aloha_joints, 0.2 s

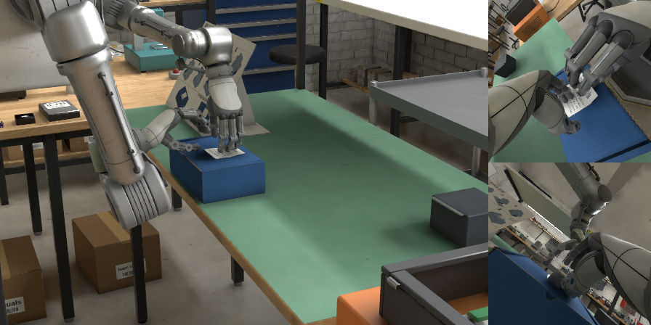R joints 16 7 -85 86 -82 -78 96, 429 134 904, 85 9 -52, 50 17 85, 29, tips 15 27 135, 25 72 135, 7 72 135, -11 73 131. L joints 46 53 -69 121 65 -62 -13, 489 153 884, -1 25 -97, -5 97 25, 49, tips 13 -18 134, 25 -83 135, 7 -84 135, -12 -85 132. Torso joints 823. Base. Camera -109 -1514 1477, 35 87 -35, 93 -37 -2
[0.795, 0.934, -1.203, 2.113, 1.142, -1.082, -0.235, 0.47, 0.013, -0.018, 0.134, 0.025, -0.083, 0.135, 0.007, -0.084, 0.135, -0.012, -0.085, 0.132, 0.281, 0.122, -1.478, 1.497, -1.432, -1.356, 1.670, 0.28, 0.015, 0.027, 0.135, 0.025, 0.072, 0.135, 0.007, 0.072, 0.135, -0.011, 0.073, 0.131, 0.823, 0.000, 0.000, 0.000]

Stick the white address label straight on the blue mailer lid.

[0.785, 0.926, -1.211, 2.097, 1.130, -1.075, -0.243, 0.48, 0.013, -0.018, 0.134, 0.025, -0.084, 0.136, 0.007, -0.084, 0.135, -0.012, -0.085, 0.131, 0.281, 0.121, -1.478, 1.497, -1.432, -1.356, 1.668, 0.26, 0.015, 0.029, 0.135, 0.025, 0.072, 0.135, 0.007, 0.073, 0.135, -0.011, 0.073, 0.131, 0.823, 0.000, 0.000, 0.000]
